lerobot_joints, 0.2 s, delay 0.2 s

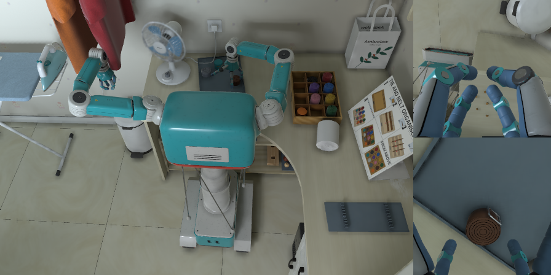R joints 94 35 -80 85 -78 82 -119, 479 -62 81, -10 8 -99, 99 12 -9, 126, tips 0 -105 99, 104 0 100, 0 57 123, -58 0 124. L joints 91 126 -82 114 -70 92 60, 279 558 198, -1 1 -100, 60 80 0, 20, tips 0 17 123, 17 0 123, 0 -17 123, -17 0 123. Torso joints 322. Base. Camera -1026 -188 1621, 57 11 -81, 10 -99 -7
{"right_j1.pos": 94.5, "right_j2.pos": 35.5, "right_j3.pos": -79.8, "right_j4.pos": 85.1, "right_j5.pos": -77.8, "right_j6.pos": 82.0, "right_j7.pos": -119.2, "right_grip.pos": 100, "right_thumb_x.pos": 0.0, "right_thumb_y.pos": -105.0, "right_thumb_z.pos": 98.9, "right_index_x.pos": 104.0, "right_index_y.pos": 0.0, "right_index_z.pos": 100.3, "right_middle_x.pos": 0.0, "right_middle_y.pos": 57.2, "right_middle_z.pos": 123.4, "right_ring_x.pos": -57.7, "right_ring_y.pos": 0.0, "right_ring_z.pos": 123.7, "left_j1.pos": 91.4, "left_j2.pos": 126.5, "left_j3.pos": -82.4, "left_j4.pos": 114.3, "left_j5.pos": -70.4, "left_j6.pos": 92.2, "left_j7.pos": 60.4, "left_grip.pos": 16, "left_thumb_x.pos": 0.0, "left_thumb_y.pos": 16.6, "left_thumb_z.pos": 123.2, "left_index_x.pos": 16.7, "left_index_y.pos": 0.0, "left_index_z.pos": 123.1, "left_middle_x.pos": 0.0, "left_middle_y.pos": -16.6, "left_middle_z.pos": 122.8, "left_ring_x.pos": -16.7, "left_ring_y.pos": 0.0, "left_ring_z.pos": 123.3, "t1.pos": 321.8, "forward.pos": 0.0, "left.pos": 0.0, "turn_left.pos": 0.0}

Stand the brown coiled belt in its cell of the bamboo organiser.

{"right_j1.pos": 92.8, "right_j2.pos": 34.6, "right_j3.pos": -80.7, "right_j4.pos": 84.0, "right_j5.pos": -79.3, "right_j6.pos": 80.5, "right_j7.pos": -120.0, "right_grip.pos": 100, "right_thumb_x.pos": 0.0, "right_thumb_y.pos": -105.3, "right_thumb_z.pos": 98.8, "right_index_x.pos": 105.2, "right_index_y.pos": 0.0, "right_index_z.pos": 98.9, "right_middle_x.pos": 0.0, "right_middle_y.pos": 56.8, "right_middle_z.pos": 123.2, "right_ring_x.pos": -58.1, "right_ring_y.pos": 0.0, "right_ring_z.pos": 123.6, "left_j1.pos": 91.4, "left_j2.pos": 126.5, "left_j3.pos": -82.4, "left_j4.pos": 114.3, "left_j5.pos": -70.4, "left_j6.pos": 92.2, "left_j7.pos": 60.4, "left_grip.pos": 16, "left_thumb_x.pos": 0.0, "left_thumb_y.pos": 16.6, "left_thumb_z.pos": 123.3, "left_index_x.pos": 16.6, "left_index_y.pos": 0.0, "left_index_z.pos": 123.2, "left_middle_x.pos": 0.0, "left_middle_y.pos": -16.5, "left_middle_z.pos": 122.9, "left_ring_x.pos": -16.1, "left_ring_y.pos": 0.0, "left_ring_z.pos": 123.4, "t1.pos": 321.8, "forward.pos": 0.0, "left.pos": 0.0, "turn_left.pos": 0.0}
